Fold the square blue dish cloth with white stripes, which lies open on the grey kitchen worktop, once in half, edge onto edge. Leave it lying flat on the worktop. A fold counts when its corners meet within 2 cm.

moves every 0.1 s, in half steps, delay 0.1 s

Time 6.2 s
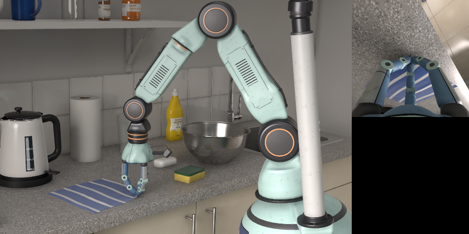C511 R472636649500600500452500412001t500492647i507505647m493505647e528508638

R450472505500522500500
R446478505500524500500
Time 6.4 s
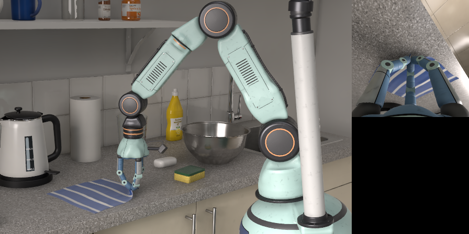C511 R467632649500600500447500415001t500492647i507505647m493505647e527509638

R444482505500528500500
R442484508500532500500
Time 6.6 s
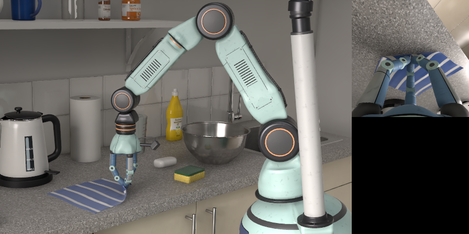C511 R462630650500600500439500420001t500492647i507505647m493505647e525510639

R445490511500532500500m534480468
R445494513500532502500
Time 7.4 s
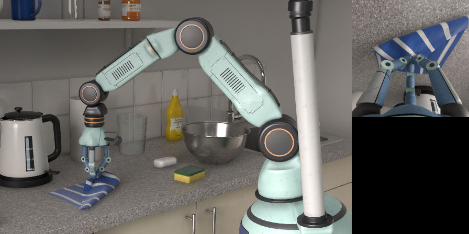C511 R438626657500600500410500457000t500492647i506506647m493504647e511521643

R467502529500526500500
R478502522500518502500
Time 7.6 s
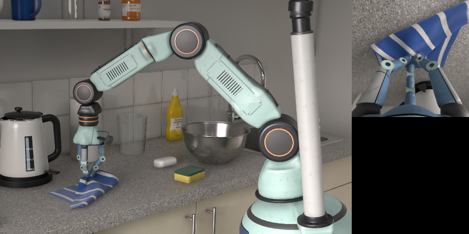C511 R433626660501600499405500468000t500492647i506506647m493504647e508525644

hold
R498500502
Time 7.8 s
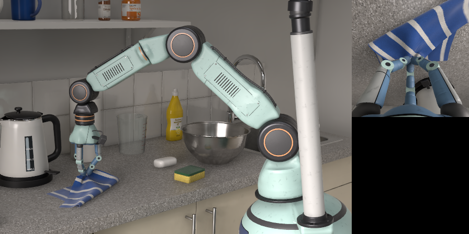C511 R430627663500600499403500475000t500492647i506506647m492504647e506527646

R498500500502500500500
hold
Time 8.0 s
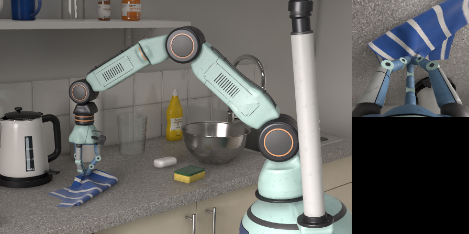C511 R430627663500600499403500476000t500492647i506506647m492504647e506527646

hold
hold
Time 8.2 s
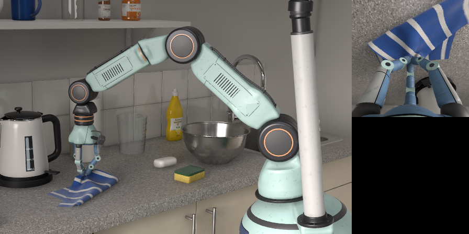C511 R430627663500600500403500476000t500492647i506506647m492504647e506527646

R503500510500508500500
R506500524500518500500
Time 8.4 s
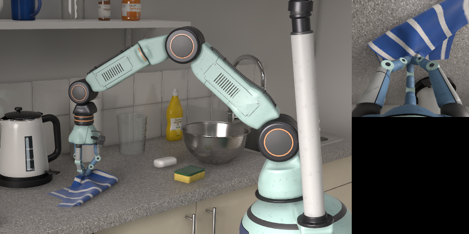C511 R430627663500600500403500477000t500492647i506506647m492504647e506527646

R511500533500526500500
R517500534500530500500
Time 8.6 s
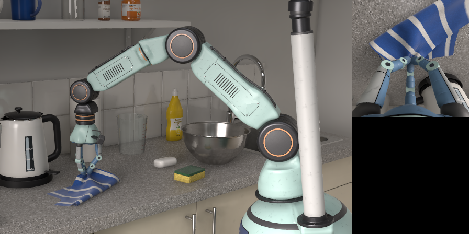C511 R431627666500600500401500485000t500492647i505506647m493504647e506527647

R529506527500532500500
R536512521500532500500
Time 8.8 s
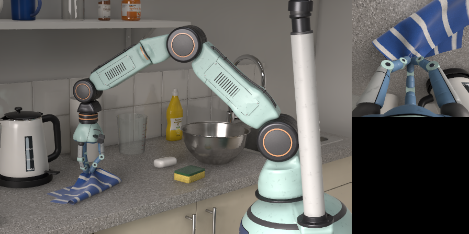C511 R433627670500600500400500497000t500492647i505506647m493504647e507526648

R538516514500532500500
R537518510500532500500
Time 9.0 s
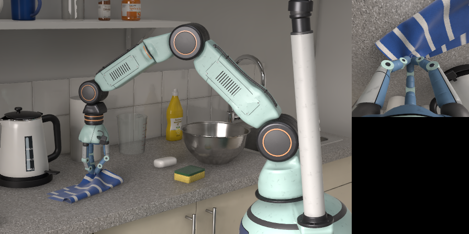C511 R437628672500600500400500509000t500492647i505506647m492504647e509525649

R533518507500526500500
R523514506500518498500
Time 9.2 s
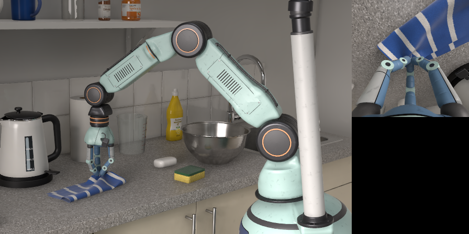C511 R441631673500600500402500520000t500492647i505506647m492504647e510523650

R510506503500510498500
hold
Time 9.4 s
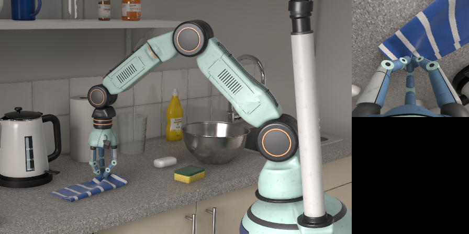C511 R443632674500600500403500526000t500492647i505506647m492504647e511522650

R500500500
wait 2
R494500505500502500500
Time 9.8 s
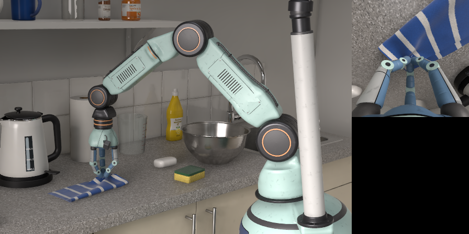C511 R443632674500600500404500527000t500492647i505506647m492504647e511522650

R489498509500506500500
R487498511500508500500
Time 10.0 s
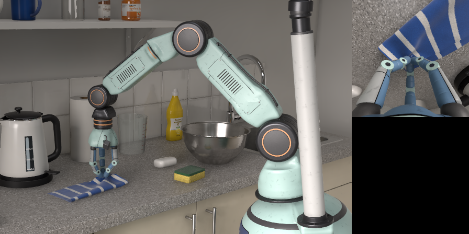C511 R443632674500600500404500527000t500492647i505506647m492504647e511523650

R491498509500506500500
R495500507
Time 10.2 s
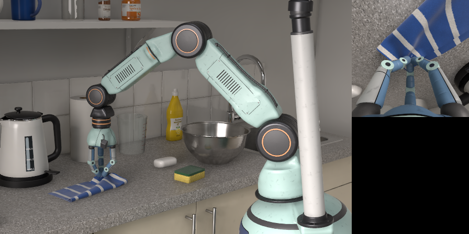C511 R441631675500600500405500530000t500492647i505506647m492504647e510524651

R498500502
hold
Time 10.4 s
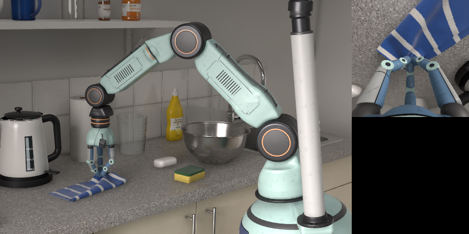C511 R440631676500600499405500531000t500492647i505506647m492504647e510524651

hold
hold
R496508504500508500500
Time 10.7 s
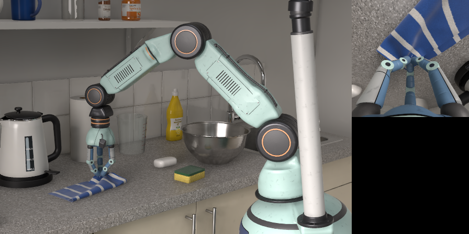C511 R440631676500600500405500531000t500492647i505506647m492504647e510524651

R493514509500516500500
R491518509500522500500
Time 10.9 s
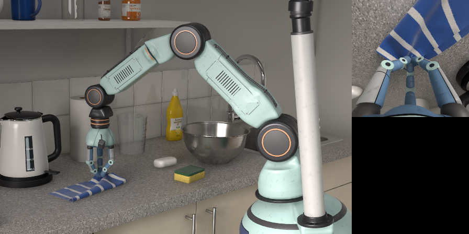C511 R440632676500600499406500535000t500492647i505506647m492504647e509525651

R493516507502524500500
R494514505502524500500
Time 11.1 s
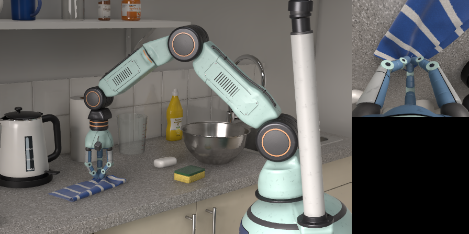C511 R439634677500600500409500543000t500492647i505506647m492504647e508526652

R496510502500522500500t500529479i467478468m534481469
R498506502t500521486i476483478m526486479
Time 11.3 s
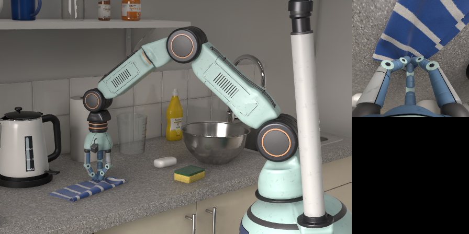C511 R438636678500600500414500550000t500492647i505506647m492504647e507527652

R500502502500504500500t500503495i495494493m508496493
R500500500t500491499i510502499m493505499
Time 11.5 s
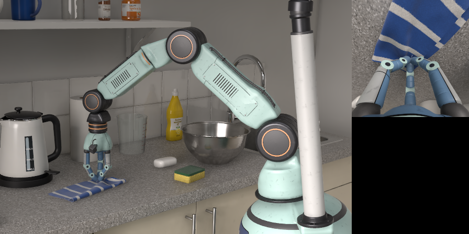C511 R438636678500600500415500553001t500492647i505506647m492504647e507528653

Rt500489500i512504500m491506500
Rt500489501i513505501m490507501
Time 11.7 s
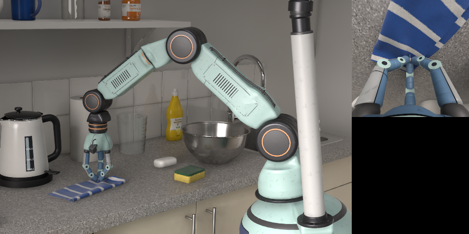C511 R438636678500600500415500553008t500487646i509506645m490505645e507528653

Rt500495501i506503501m495503501
Rt500499500
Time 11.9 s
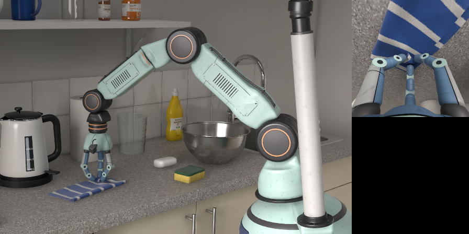C511 R438636678500600500415500553023t500480647i517510646m483509646e507528653

R500498500500502500500t500501500i499500500m501500500
R500484498500514500500
